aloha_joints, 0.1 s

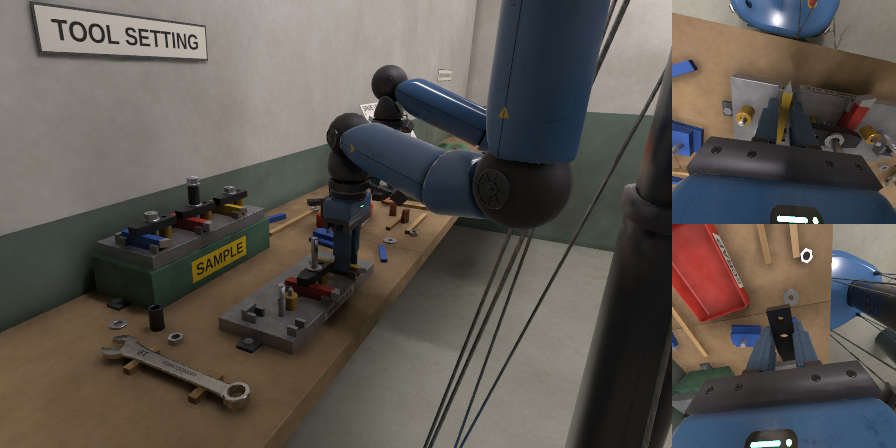R joints -7 -9 121 0 -112 -83, 369 -181 127, 0 0 -100, -100 0 0, 27. L joints -31 -8 106 0 -98 31, 346 56 50, 1 -1 -100, 0 100 -1, 20. Torso joints 826. Base. Camera 46 718 375, 41 -85 -33, -90 -44 3
[-0.537, -0.133, 1.845, 0.004, -1.703, 0.537, 0.22, -0.121, -0.150, 2.104, -0.004, -1.954, -1.450, 0.29, 0.826, 0.000, 0.000, 0.000]

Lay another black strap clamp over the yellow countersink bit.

[-0.538, -0.135, 1.845, 0.002, -1.700, 0.539, 0.28, -0.121, -0.150, 2.106, -0.004, -1.956, -1.450, 0.20, 0.826, 0.000, 0.000, 0.000]
